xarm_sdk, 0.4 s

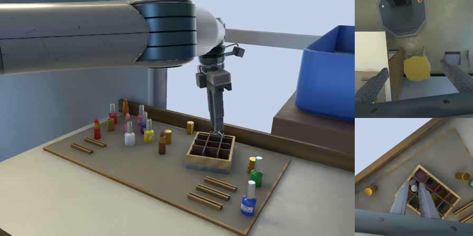R 683 -602 89, 10 -13 -99, -79 -62 0, 23. L 355 72 325, 0 0 -100, 0 100 0, 128. Base. Camera -109 -792 419, 87 34 -36, 38 -92 3
right.set_servo_cartesian([682.9, -601.7, 89.1, -179.7, -9.4, -52.1])
right.set_gripper_position(152)
left.set_servo_cartesian([354.6, 72.2, 325.0, 179.9, -0.2, -179.9])
left.set_gripper_position(850)
base.move(0.0, 0.0, 0.0)

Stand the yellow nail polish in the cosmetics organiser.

right.set_servo_cartesian([676.3, -568.5, 136.1, -179.9, -7.5, -52.0])
right.set_gripper_position(251)
left.set_servo_cartesian([354.5, 72.4, 325.0, 179.9, -0.2, -179.9])
